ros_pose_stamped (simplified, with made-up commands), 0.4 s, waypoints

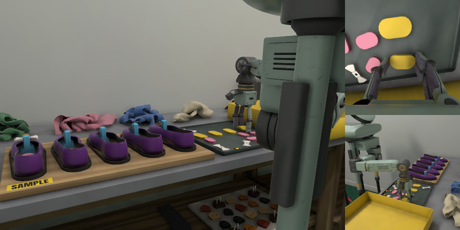R 692 -304 855, 0 0 -100, 99 -16 0, 61. Base. Camera -140 474 1131, 86 -46 -21, -47 -88 1
pose: {position: {x: 0.6923, y: -0.3038, z: 0.8552}, orientation: {x: -0.761, y: -0.649, z: 0.000, w: 0.001}}
gripper: {position: 0.0609}
base: {forward: 0.0000, left: 0.0000, turn_left: 0.000}

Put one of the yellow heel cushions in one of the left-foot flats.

pose: {position: {x: 0.6909, y: -0.2918, z: 0.8892}, orientation: {x: -0.761, y: -0.649, z: 0.000, w: -0.001}}
gripper: {position: 0.0602}
base: {forward: 0.0000, left: 0.0001, turn_left: 0.000}
